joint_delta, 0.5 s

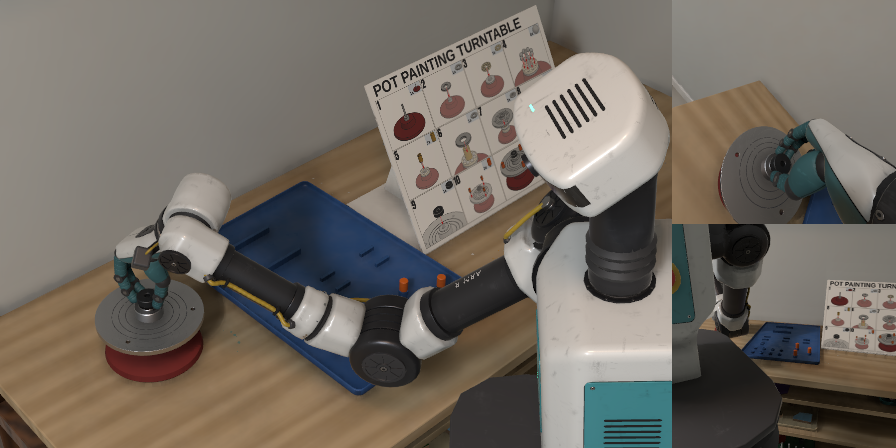R joints 45 8 86 -7 -89 21, 628 -328 847, 0 0 -100, 90 -44 0, 23, tips 16 27 124, 24 65 125, 6 66 125, -9 40 60, -21 39 55. Torso joints 245. Base. Camera 228 850 1930, 8 -78 -62, -99 -10 0

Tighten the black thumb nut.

R502490493466498542485t503537484i498482493m500482492r499501496l500501497 B500500500
